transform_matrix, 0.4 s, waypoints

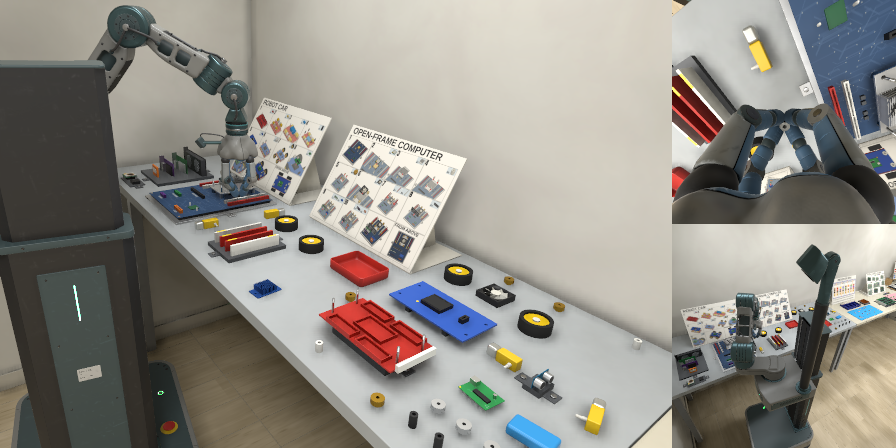R 60 -425 95, -1 0 -100, 49 -87 -1, 8, tips 0 -12 158, 13 0 158, 0 15 158, -14 0 157. Base. Camera -1236 -57 558, 82 -43 -39, -45 -89 5
matrix: 0.872 0.489 -0.009 0.060 0.489 -0.872 0.003 -0.425 -0.006 -0.007 -1.000 0.095; gripper: 0.008; thumb: 0.000 -0.012 0.158; index: 0.013 0.000 0.158; middle: 0.000 0.015 0.158; ring: -0.014 0.000 0.157
base: 0.000 0.000 0.000

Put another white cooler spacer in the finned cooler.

matrix: 0.655 0.755 -0.002 0.185 0.755 -0.655 0.004 -0.422 0.002 -0.004 -1.000 0.098; gripper: 0.000; thumb: 0.000 -0.003 0.153; index: 0.001 0.000 0.152; middle: 0.001 0.002 0.152; ring: -0.004 0.000 0.152
